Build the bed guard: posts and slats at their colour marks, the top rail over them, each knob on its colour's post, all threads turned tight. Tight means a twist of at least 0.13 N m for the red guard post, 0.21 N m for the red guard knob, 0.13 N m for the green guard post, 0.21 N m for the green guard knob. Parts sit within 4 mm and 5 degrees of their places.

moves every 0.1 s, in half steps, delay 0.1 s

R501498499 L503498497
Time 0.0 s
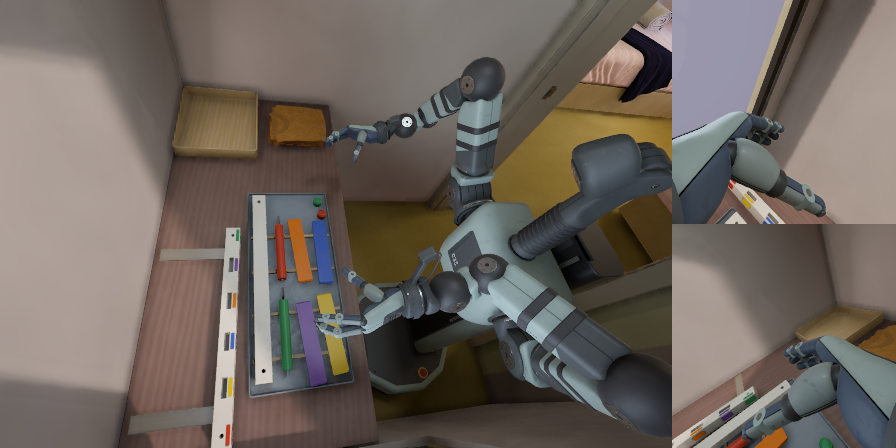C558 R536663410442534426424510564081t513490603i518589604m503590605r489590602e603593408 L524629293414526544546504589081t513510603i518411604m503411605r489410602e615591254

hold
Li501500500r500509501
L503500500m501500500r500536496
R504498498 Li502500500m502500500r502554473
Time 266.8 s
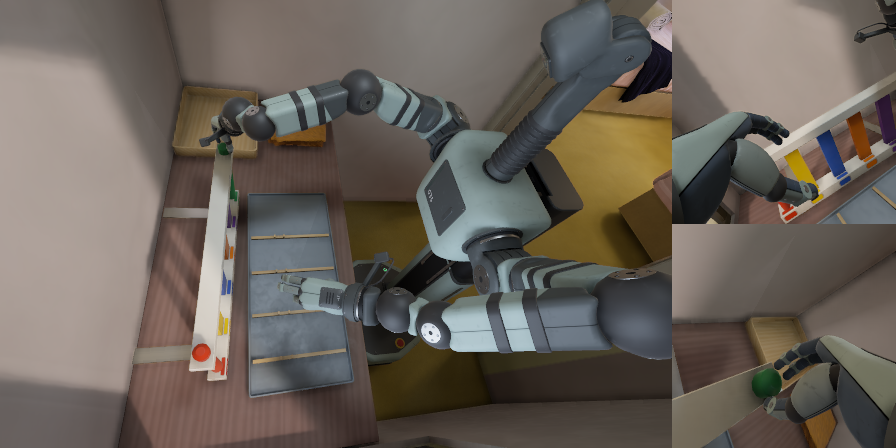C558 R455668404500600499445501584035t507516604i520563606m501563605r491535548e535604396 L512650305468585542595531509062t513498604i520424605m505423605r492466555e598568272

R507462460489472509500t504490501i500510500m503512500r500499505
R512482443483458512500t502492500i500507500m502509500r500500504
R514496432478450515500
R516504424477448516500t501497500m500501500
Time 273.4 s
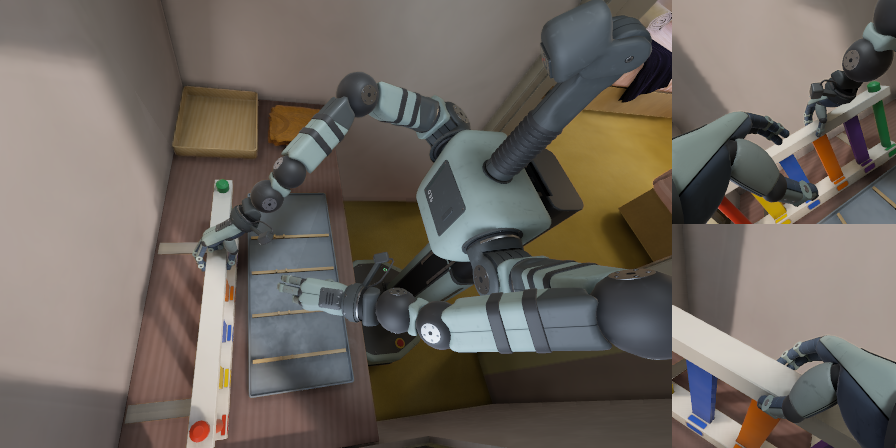C558 R466676319496585448401490491038t513515604i519566605m504565605r491536547e534606396 L512650304468585542595531509062t513498604i520424605m505423605r492466555e598568272

hold
R501498501500500500500
hold
hold
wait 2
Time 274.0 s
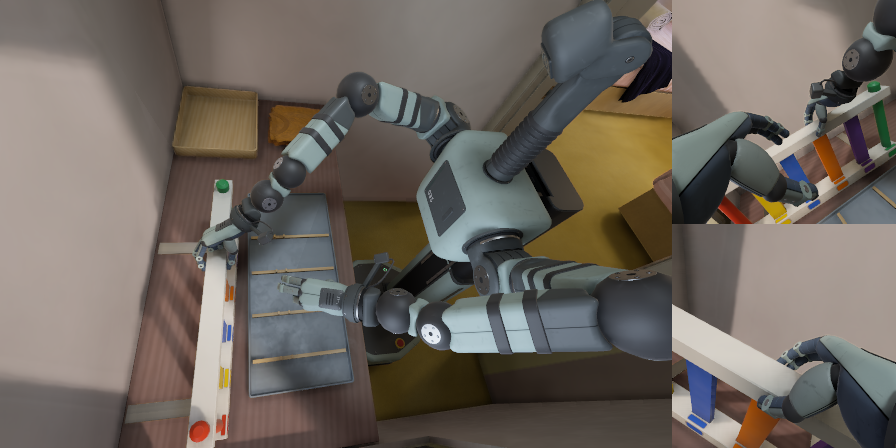C558 R466676319496586448401490491038t513515604i519565605m505565605r491536547e534606396 L512650304468585542595531509062t513498604i520424605m505423605r492466555e598568272

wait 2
R503498503
R503498500t501520495i500489498m500490497
R504500496t500506499i500497499m500497499
R507500490499498501500t500499500i500501500m500501500
hold
Rt501500500i500501500m500501500
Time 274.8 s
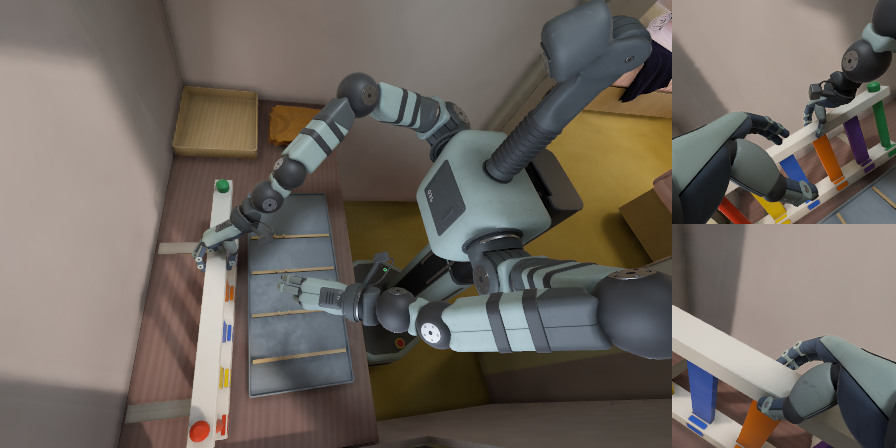C558 R466676319496585448401489490041t512513604i519567605m504567605r491536547e534606396 L512650305468585542595531509062t513498604i520424605m505423605r492466555e598568272

Rt501499500
Rt501497500i500503500m500503500
Rt500492500i500507500m500507500r500499503
Rt500490500i500511500m501510500r500498505
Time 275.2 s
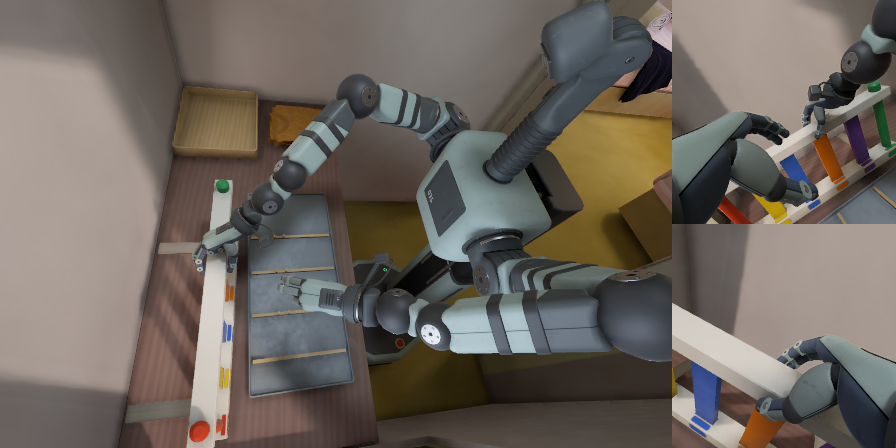C558 R466676318496585448401489490045t513511604i519570605m504569605r491536547e534607395 L512650304468585542595531509062t513498604i520424605m505423605r492466555e598568272

Rt500491500i500508500r500498506
Rt500495500i500503500m501503500r500499505
Ri500499500r500500504
Rr500500502
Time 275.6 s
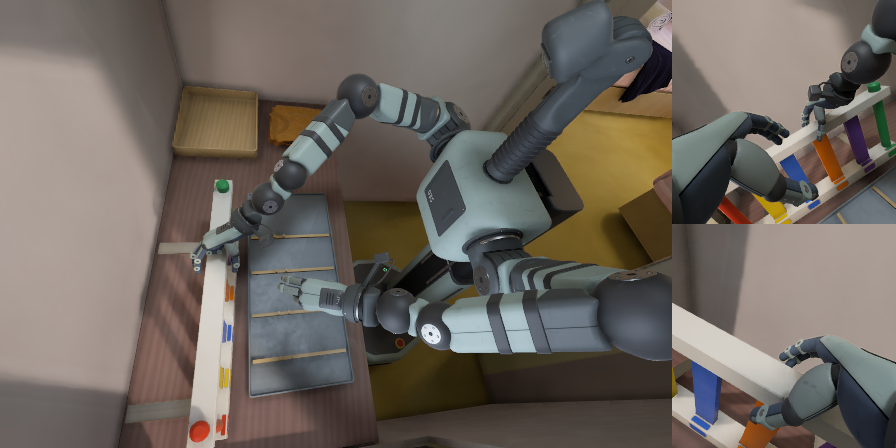C558 R466676318496585448401489490063t513502604i520578605m505577605r491534553e534607395 L512650304468585542595531509062t513498604i520424605m505423605r492466555e598568272

R503498503r500500502
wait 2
Rr501500501
hold
R502494504
R502480513
R504464523
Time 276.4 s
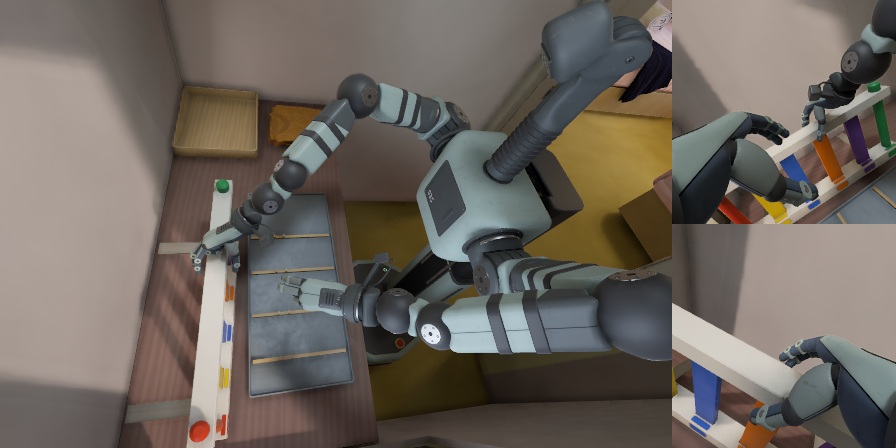C558 R466676318496585448401489490063t513501604i519577605m506577605r492534556e534606395 L512650304468585542595531509062t513498604i520424605m505423605r492466555e598568272

R505448532r499500499
R512442543
R527452566500500506500
R541466585500500508500
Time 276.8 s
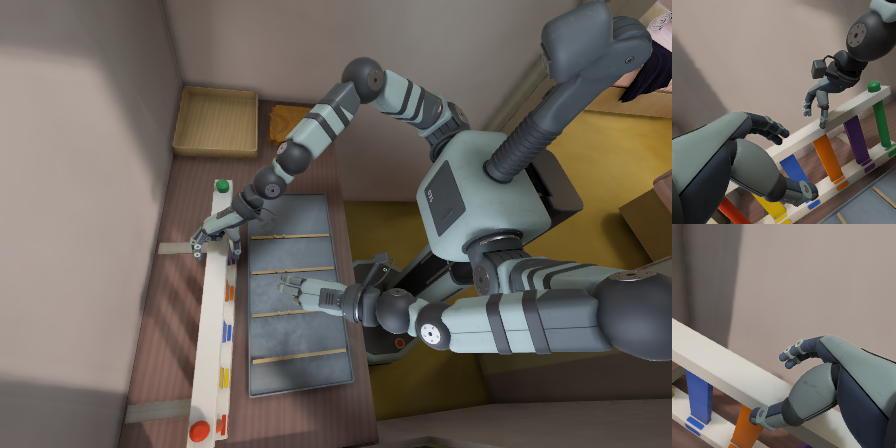C558 R467666324496585448401489490063t513501604i519577605m506577605r492534556e536599402 L512650304468585542595531509062t513498604i520424605m505423605r492466555e598568272

R549474597500500508500
R552476597503500508500
R553478598503500508500
R555478597502500510500
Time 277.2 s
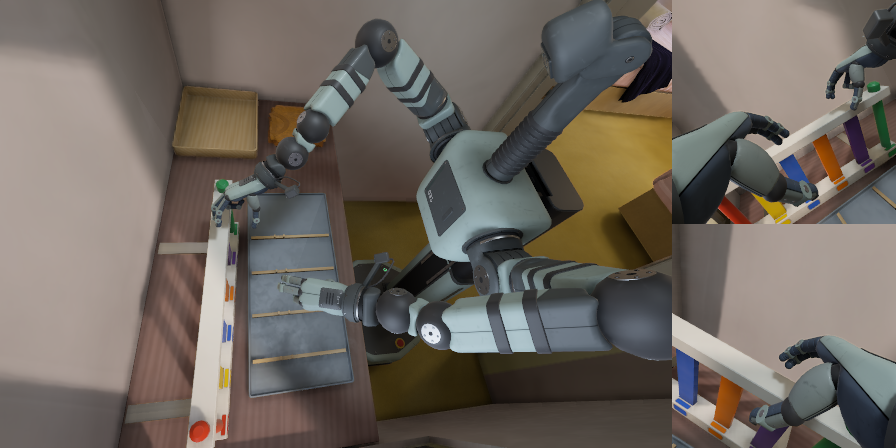C558 R476660342490585449402483490063t513501604i519577605m506577605r491534555e542588419 L512650304468585542595531509062t513498604i520424605m505423605r492466555e598568272

R553480596500500508500
R552480597502500510500e549492600
R550478596502500510500
R552478594500500508500
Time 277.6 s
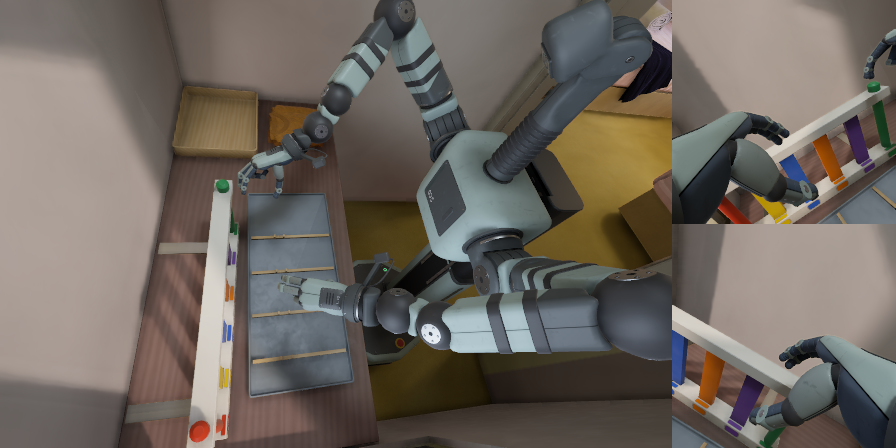C558 R486656363483585450404475490063t513501604i519577605m506577605r491534555e552583439 L512650304468585543595531509062t513498604i520424605m505423605r492466555e598568272

R548480583502500507500
R541484571502500507500
R530488553
R523490537500500503500
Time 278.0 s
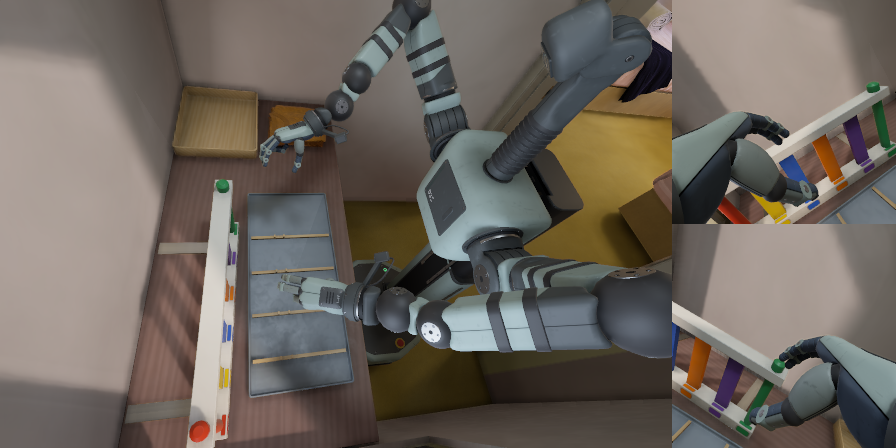C558 R495651381478584451405469490063t513501604i519577605m506577605r491534555e566585459 L512650305468585542595531509062t513498604i520424605m505423605r492466555e598568272

R512494519
hold
hold
hold
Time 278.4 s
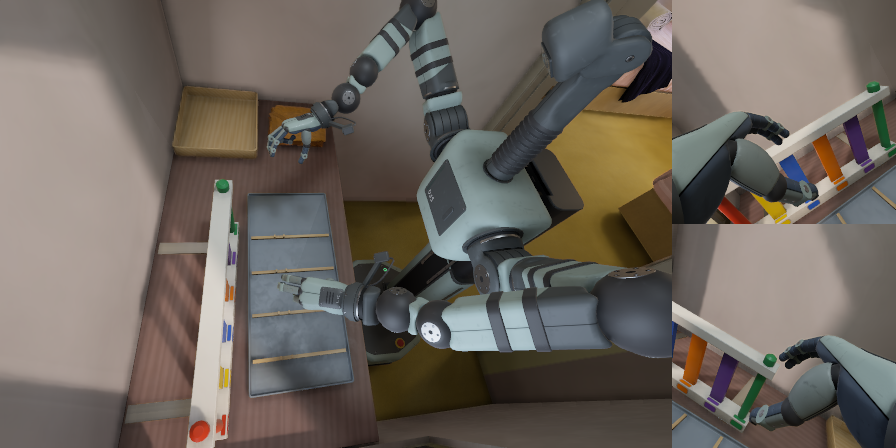C558 R498650386477584451406468490063t513501604i519577605m506577605r491534555e571588464 L512650305468585542595531509062t513498604i520424605m505423605r492466555e598568272

hold
hold
R504498498
R503498497
hold
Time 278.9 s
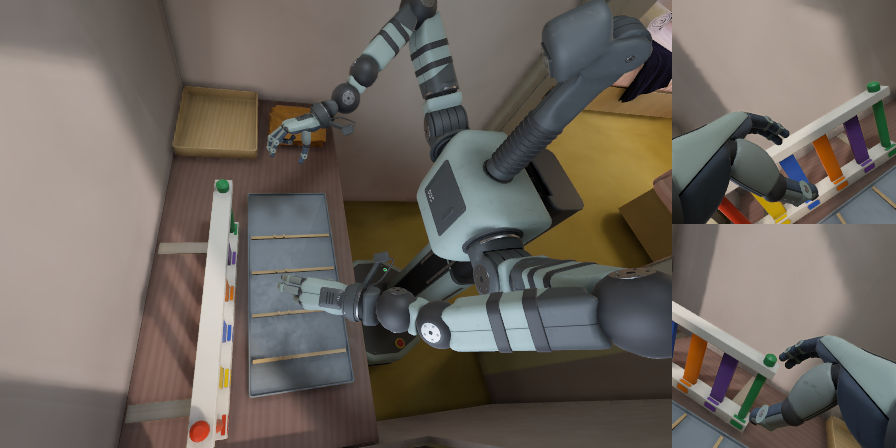C558 R498650386477584451406468490063t513501604i519577605m506577605r491534555e571588464 L512650305468585542595531509062t513498604i520424605m505423605r492466555e598568272

hold
hold
hold
hold
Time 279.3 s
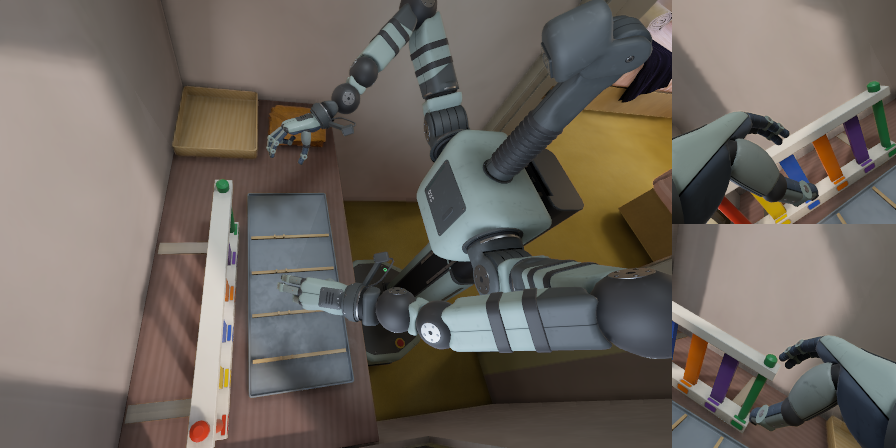C558 R498650386477584451406468490063t513501604i519577605m506577605r491534555e571588464 L512650305468585542595531509062t513498604i520424605m505423605r492466555e598568272

hold
hold
hold
hold
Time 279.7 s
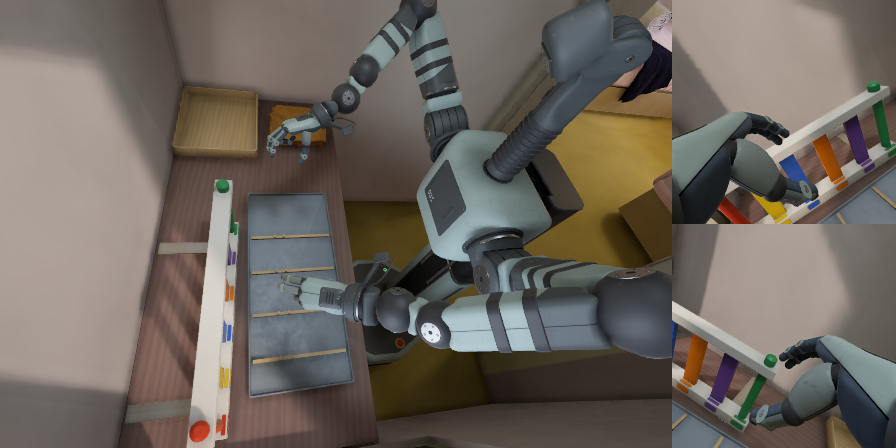C558 R498650386477584451406468490063t513501604i519577605m506577605r491534555e571588464 L512650305468585542595531509062t513498604i520424605m505423605r492466555e598568272

done
